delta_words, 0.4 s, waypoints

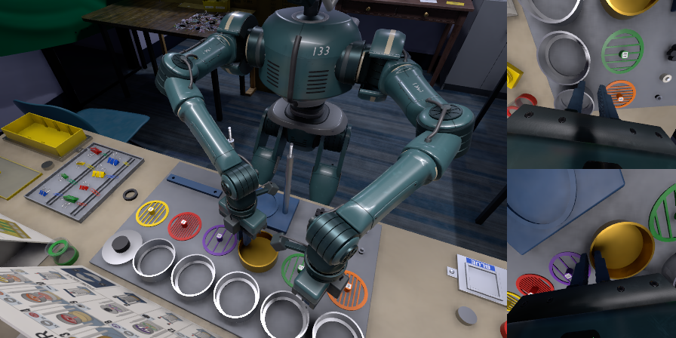R -36 632 395, 0 100 0, 75 0 -67, 12. L 111 587 235, 0 100 1, 67 -1 75, 24. Base. Camera 672, -1 70 71, 100 2 0

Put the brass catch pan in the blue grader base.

R down 3 tipaway 0 close 12 L right 0 B500500500
